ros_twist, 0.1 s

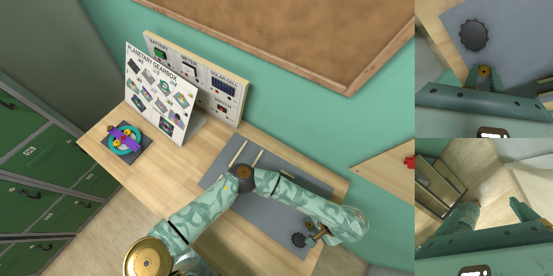R 505 -404 187, 0 0 -100, 0 -100 0, 110. L 585 87 24, -1 1 -100, 12 99 1, 25. Camera 275 229 776, 18 41 -89, 88 -46 -4

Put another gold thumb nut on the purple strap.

right_twist: {linear: {x: 0.000, y: 0.000, z: 0.000}, angular: {x: 0.00, y: 0.00, z: 0.00}}
right_gripper: {position: 0.110}
left_twist: {linear: {x: 0.009, y: -0.005, z: 0.070}, angular: {x: 0.00, y: 0.00, z: 0.00}}
left_gripper: {position: 0.007}
